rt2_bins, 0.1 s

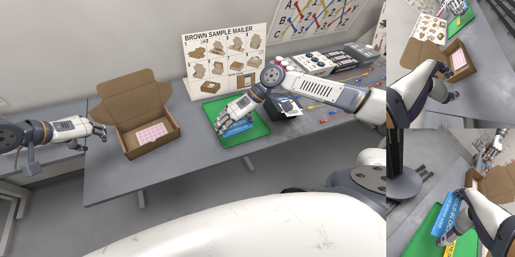R 419 -296 91, 0 0 -100, -8 100 0, 96, tips 16 -25 116, 21 116 118, 4 115 121, -13 115 117, -28 106 101. L 479 201 147, 18 1 -98, -35 94 -6, 45, tips 15 -17 125, 24 -77 125, 6 -77 125, -10 -40 66, -22 -39 60. Base. Head -19 55. Camera 119 -23 613, 55 -18 -82, -32 -95 0

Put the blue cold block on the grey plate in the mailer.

0 130 145 132 128 128 131 0 128 128 128 128 128 128 128 128 128 128 128 128 128 128 128 128 128 128 128 128 128 134 128 128 128 128 128 128 128 128 128 128 128 128 128 128 128 128 128 128 128 128
